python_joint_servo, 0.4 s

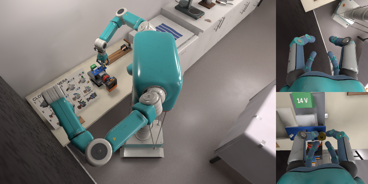R joints 47 69 -68 119 67 -76 -117, 366 -316 1003, 3 -2 -100, -100 3 -3, 30, tips 0 -22 123, 22 0 123, 0 22 123, -21 0 123. L joints 75 68 -52 104 -82 104 -54, 442 300 1261, 0 0 -100, -29 -96 0, 53, tips 0 33 123, 33 0 123, 0 -33 123, -33 0 123. Torso joints 640. Base. Camera 136 676 2064, -4 -56 -83, -100 1 4
right.servo_j([0.818, 1.199, -1.183, 2.073, 1.174, -1.325, -2.035])
right.gripper.move(0.030)
right.move_thumb(0.000, -0.022, 0.123)
right.move_index(0.022, 0.000, 0.123)
right.move_middle(0.000, 0.022, 0.123)
right.move_ring(-0.021, 0.000, 0.123)
left.servo_j([1.307, 1.182, -0.909, 1.815, -1.434, 1.818, -0.936])
left.gripper.move(0.053)
left.move_thumb(0.000, 0.033, 0.123)
left.move_index(0.033, 0.000, 0.123)
left.move_middle(0.000, -0.033, 0.123)
left.move_ring(-0.033, 0.000, 0.123)
torso.move(0.640)
base.move(0.000, 0.000, 0.000)

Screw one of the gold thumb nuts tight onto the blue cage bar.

right.servo_j([0.882, 1.208, -1.268, 2.067, 1.189, -1.281, -2.737])
right.move_ring(-0.022, 0.000, 0.123)
left.move_index(0.032, 0.000, 0.123)
